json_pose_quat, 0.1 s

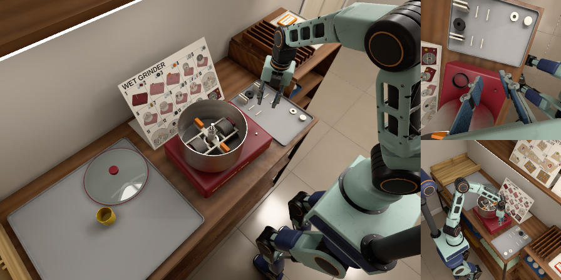R 457 -74 205, 1 -4 -100, -87 -49 1, 42. Base. Camera 158 552 926, 37 -40 -84, -69 -72 4
{"arm": {"position": [0.457, -0.074, 0.205], "rotation": [0.012, 0.864, -0.503, 0.015], "gripper": 0.042}, "base": [0.000, 0.000, 0.000]}

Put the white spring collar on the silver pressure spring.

{"arm": {"position": [0.447, -0.127, 0.171], "rotation": [0.009, 0.869, -0.495, 0.010]}}
